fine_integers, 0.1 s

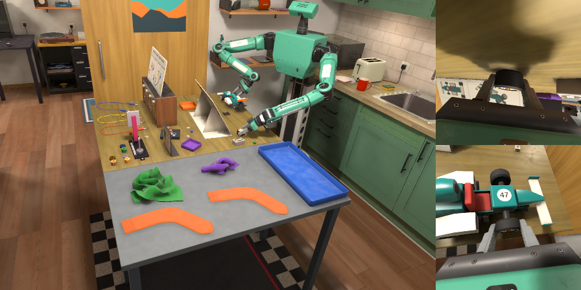R 392 -285 47, 49 -45 -75, -37 -88 29, 45. L 782 106 21, 42 -64 -64, 84 55 1, 51. Base. Camera 2180 1169 954, -64 -57 -51, -69 72 6
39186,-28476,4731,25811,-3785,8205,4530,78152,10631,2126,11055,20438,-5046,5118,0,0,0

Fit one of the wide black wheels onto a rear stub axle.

39308,-28555,4721,25817,-3819,8283,3549,78326,10577,1984,11061,20451,-5045,4140,43,-16,5
